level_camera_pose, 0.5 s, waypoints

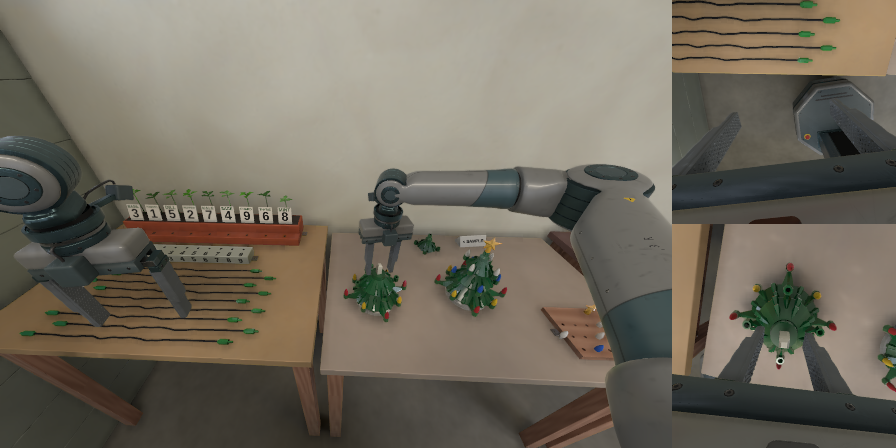R 127 484 460, 0 100 0, 99 0 14, 56. L -343 357 234, 0 100 0, 99 0 12, 128. Base. Camera 1371, 0 58 82, 100 0 0
R532621365500600500599500514056 L414589308500600500599500512128 B500500500

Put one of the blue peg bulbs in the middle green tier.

R551605359500600500599500513056
